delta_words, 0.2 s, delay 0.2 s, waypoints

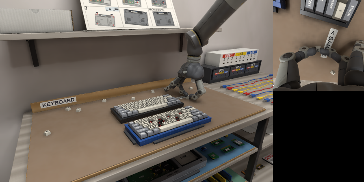R 250 328 798, -3 100 4, -63 -5 78, 8, tips 0 -18 158, 30 119 162, 0 14 160, -30 122 159. Base. Camera 352, -1 35 94, 100 2 0

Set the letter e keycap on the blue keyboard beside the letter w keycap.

R left 62 up 46 near 77 tipnear 1 cw 28 close 8t500501499i500497503m500498498r500489509 B500500500
